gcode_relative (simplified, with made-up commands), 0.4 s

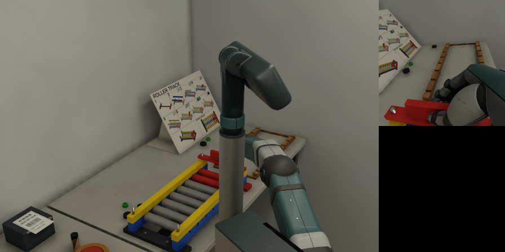R 357 792 118, -31 68 -67, 94 33 -10, 7, tips 15 34 125, 24 54 125, 6 57 125. Base. Camera -548 -484 955, 46 78 -41, 86 -52 -2

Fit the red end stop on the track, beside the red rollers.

G91 G1 X0.2 Y-0.4 Z-4.9 A0.0 B0.0 C0.0 S0.0
